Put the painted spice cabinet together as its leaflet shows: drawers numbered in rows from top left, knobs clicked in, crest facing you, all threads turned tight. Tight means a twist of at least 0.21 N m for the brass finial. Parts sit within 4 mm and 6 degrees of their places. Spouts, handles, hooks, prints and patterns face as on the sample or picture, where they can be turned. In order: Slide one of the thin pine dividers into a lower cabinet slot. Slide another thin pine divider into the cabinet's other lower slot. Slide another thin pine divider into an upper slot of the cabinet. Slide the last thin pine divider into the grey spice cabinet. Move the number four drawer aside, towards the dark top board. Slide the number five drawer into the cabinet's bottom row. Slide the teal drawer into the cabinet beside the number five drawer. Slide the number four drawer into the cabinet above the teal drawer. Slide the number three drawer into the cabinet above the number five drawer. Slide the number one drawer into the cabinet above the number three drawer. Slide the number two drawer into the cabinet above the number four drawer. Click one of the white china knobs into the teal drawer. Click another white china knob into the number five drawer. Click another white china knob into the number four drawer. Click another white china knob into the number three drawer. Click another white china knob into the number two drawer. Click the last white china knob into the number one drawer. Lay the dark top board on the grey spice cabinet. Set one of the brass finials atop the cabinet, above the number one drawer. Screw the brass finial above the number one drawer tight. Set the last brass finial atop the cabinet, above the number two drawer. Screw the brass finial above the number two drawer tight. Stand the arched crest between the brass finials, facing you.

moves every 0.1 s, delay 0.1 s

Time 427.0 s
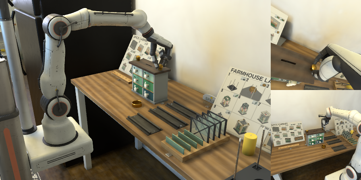C523 R533616610500600500595500530010t516544677i526588677m509563599r486559588l469557580e415550540

Rt502498500i498502500
Rt501495500i500504500
Rt499495500i501504500
Rt494498500i507502500
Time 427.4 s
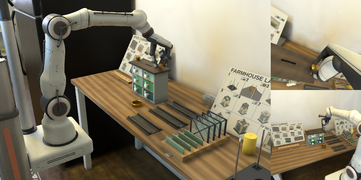C523 R533616610500600500595500530014t520542677i522591677m509563599r486559588l469557580e415550540

Rt486503500i513497500
Rt482508500i516493500
Rt487510499i512491499
Rt496511499i504491499
